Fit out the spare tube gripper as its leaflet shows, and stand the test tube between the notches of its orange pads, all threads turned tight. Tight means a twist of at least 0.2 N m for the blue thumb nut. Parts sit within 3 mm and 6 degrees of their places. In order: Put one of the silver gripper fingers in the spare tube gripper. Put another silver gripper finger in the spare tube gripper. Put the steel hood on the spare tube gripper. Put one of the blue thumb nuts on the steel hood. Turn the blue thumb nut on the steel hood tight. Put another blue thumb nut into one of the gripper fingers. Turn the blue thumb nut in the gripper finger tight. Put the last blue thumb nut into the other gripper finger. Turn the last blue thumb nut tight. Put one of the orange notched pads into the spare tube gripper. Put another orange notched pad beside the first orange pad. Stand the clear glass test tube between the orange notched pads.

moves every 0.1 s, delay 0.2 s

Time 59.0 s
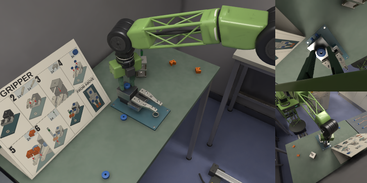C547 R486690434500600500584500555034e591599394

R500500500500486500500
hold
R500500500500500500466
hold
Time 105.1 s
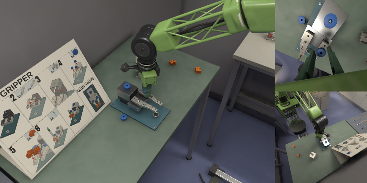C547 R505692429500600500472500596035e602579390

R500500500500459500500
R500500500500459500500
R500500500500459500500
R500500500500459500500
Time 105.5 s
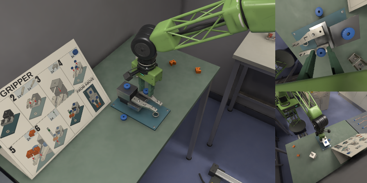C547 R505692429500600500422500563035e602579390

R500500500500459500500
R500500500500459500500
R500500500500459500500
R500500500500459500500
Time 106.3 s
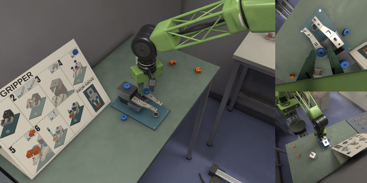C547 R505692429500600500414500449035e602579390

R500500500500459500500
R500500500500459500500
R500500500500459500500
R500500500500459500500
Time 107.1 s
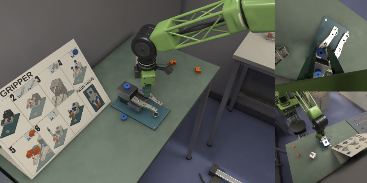C547 R505692429500600500510500401035e602579390

R500500500500459500500
R500500500501459500500
R500500500501459500500
R500500500500459500500
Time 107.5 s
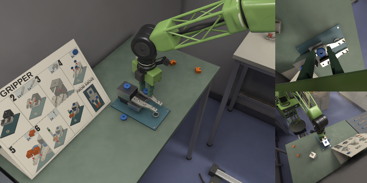C547 R505692429500600500565500424035e602579390

R500500500500459500500
R500500500500459500500
R500500500500459500500
R500500500500459500500
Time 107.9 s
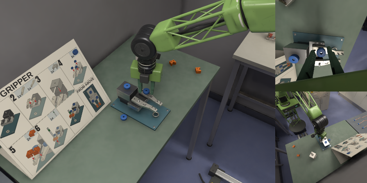C547 R505692429500600500598500483035e602579390

R500500500500459500500
R500499500500459500500
R500500500500459500500
R500500500500459500500
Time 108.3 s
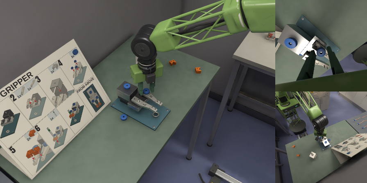C547 R505692429500600500591500542035e602579390

R500500500500464500500
R500500500500479500500
hold
R500500500
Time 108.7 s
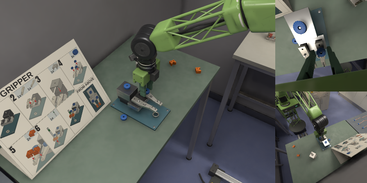C547 R505692429500600500559500581035e602579390

R500500500500500500465
hold
hold
hold
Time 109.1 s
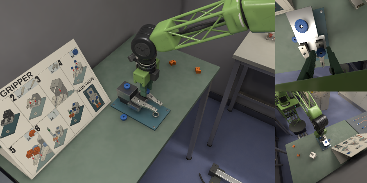C547 R505692429500600500554500584029e602579390

hold
hold
R500500500
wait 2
R500500500500508500500
R500500500500518500500
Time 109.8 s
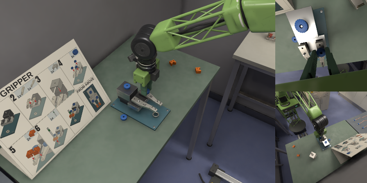C547 R505692429500600500554500584025e602579390

R500500500500529500500
R500500500500537500500
R500500500500540500500
R500500500500541500500
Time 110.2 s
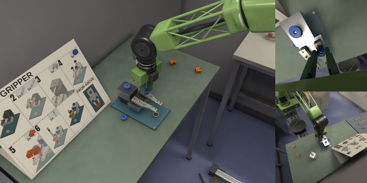C547 R505692429500600500577500563025e602579390

R500500500500541500500
R500500500500541500500
R500500500500541500500
R500500500500541500500
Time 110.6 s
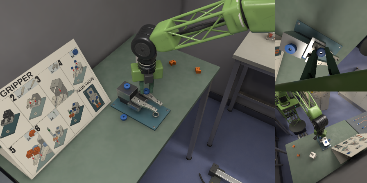C547 R505692429500600500600500508025e602579390

R500500500500541500500
R500500500500541500500
R500500500500541500500
R500500500500541500500
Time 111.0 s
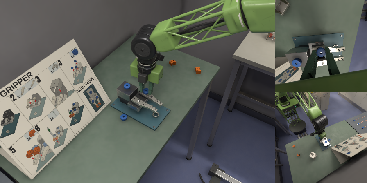C547 R505692429500600500590500457025e602579390

R500500500500542500500
R500500500500542500500
R500500500500541500500
R500500500500541500500
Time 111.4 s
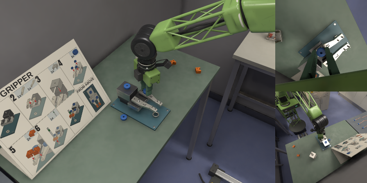C547 R505692429500600500542500409025e602579390

R500500500500541500500
R500500500500541500500
R500500500500541500500
R500500500500541500500
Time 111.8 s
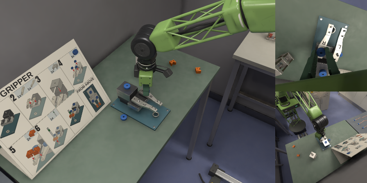C547 R505692429500600500483500402025e602579390

R500500500500541500500
R500500500500541500500
R500500500500541500500
R500500500500541500500
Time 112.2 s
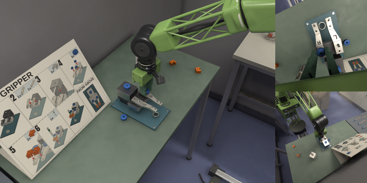C547 R505692429500600500429500429025e602579390

R500500500500541500500
R500500500500541500500
R500500500500541500500
R500500500500541500500
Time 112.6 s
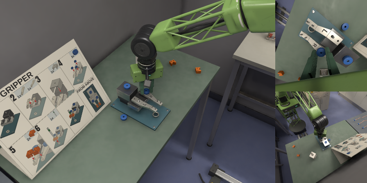C547 R505692429500600500402500482025e602579390

R500500500500541500500
R500500500500541500500
R500500500500542500500
R500500500500542500500
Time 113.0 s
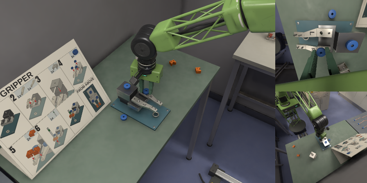C547 R505692429500600500409500541025e602579390

R500500500500541500500
R500500500500541500500
R500500500500541500500
R500500500500541500500
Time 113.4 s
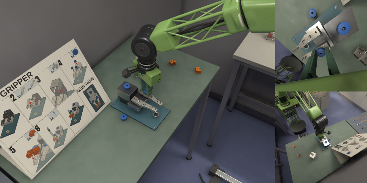C547 R505692429500600500449500586025e602579390

R500500500500541500500
R500500500500536500510
R500500500500521500500
R500500500500507500500
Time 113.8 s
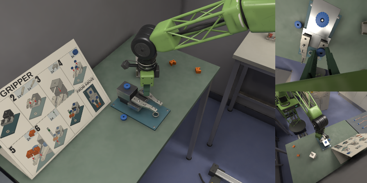C547 R505692429500600500500500600025e602579390

hold
R500500500500497500500
R500500500500490500500
R500500500500481500500
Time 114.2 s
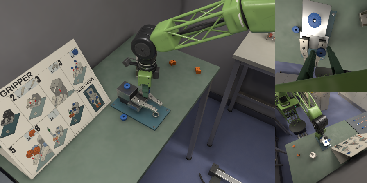C547 R505692429500600500519500598035e602579390

R500500500500470500500
R500500500500462500500
R500500500500459500500
R500500500500459500500
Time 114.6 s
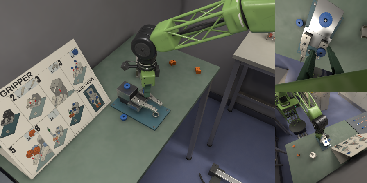C547 R505692429500600500485500599035e602579390

R500500500500459500500
R500500500500459500500
R500500500500459500500
R500500500500459500500
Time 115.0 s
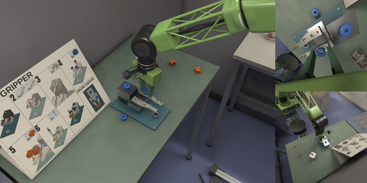C547 R505692429500600500431500572035e602579390

R500500500500459500500
R500500500500459500500
R500500500500459500500
R500500500500459500500
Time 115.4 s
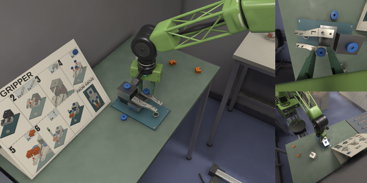C547 R505692429500600500402500520035e602579390

R500500500500459500500
R500500500500459500500
R500500500500459500500
R500500500500459500500
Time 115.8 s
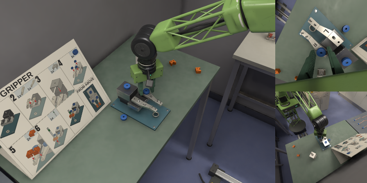C547 R505692429500600500406500467035e602579390

R500500500500459500500
R500500500500459500500
R500500500500459500500
R500500500500459500500
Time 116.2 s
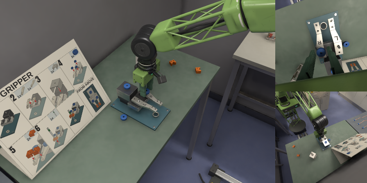C547 R505692429500600500441500419035e602579390

R500500500500459500500
R500500500500459500500
R500500500500459500500
R500500500500459500500
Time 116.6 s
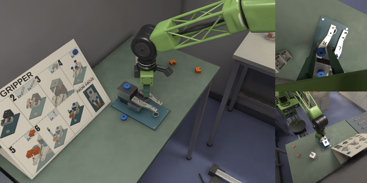C547 R505692429500600500506500400035e602579390

R500500500500459500500
R500500500500459500500
R500500500500459500500
R500500500500459500500
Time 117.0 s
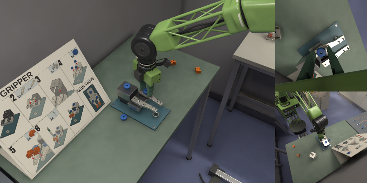C547 R505692429500600500562500421035e602579390

R500500500500459500500
R500500500500459500500
R500500500500459500500
R500500500500459500500
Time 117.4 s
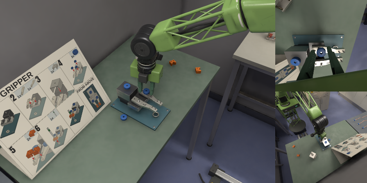C547 R505692429500600500596500471035e602579390

R500500500500459500500
R500500500500459500500
R500500500500459501500
R500500500500459501500
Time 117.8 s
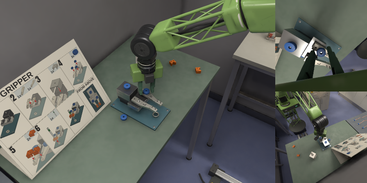C547 R505692429500600500595500531035e602579390

R500500500500459500500
R500500500500466500500
R500500500500482500500
hold
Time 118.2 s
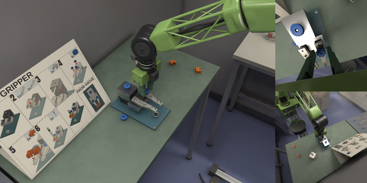C547 R505692429500600500561500579035e602579390

hold
R500501500500501500465
hold
hold
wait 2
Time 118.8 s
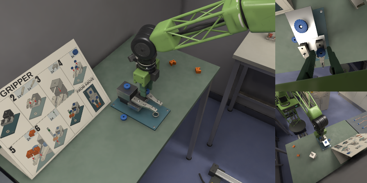C547 R505692429500600500554500584035e602579390

hold
hold
hold
hold
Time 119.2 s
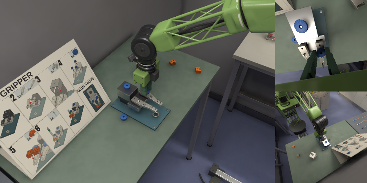C547 R505692429500600500554500584025e602579390

hold
R500500500500508500500
R500500500500517500500
R500500500500528500500
R500500500500537500500
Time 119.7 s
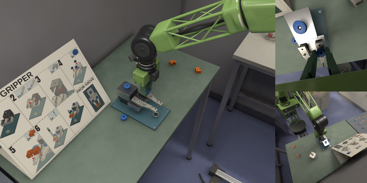C547 R505692429500600500558500582025e602579390

R500500500500541500500
R500500500500541500500
R500500500500541500500
R500500500500541500500
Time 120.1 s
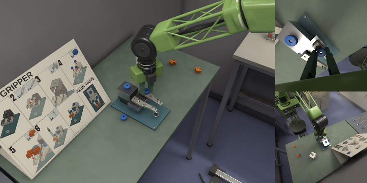C547 R505692429500600500590500544025e602579390

R500500500500541500500
R500500500500541500500
R500500500500541500500
R500500500500541500500
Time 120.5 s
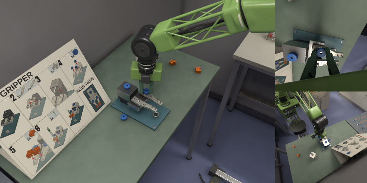C547 R505693429500600500599500485025e602579390

R500500500500541500500
R500500500500541500500
R500500500500541500500
R500500500500541500500
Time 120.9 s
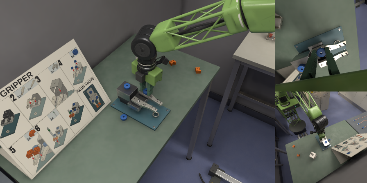C547 R505693429500600500567500426025e602579390

R500500500500541500500
R500500500500541500500
R500500500500541500500
R500499500500542500500
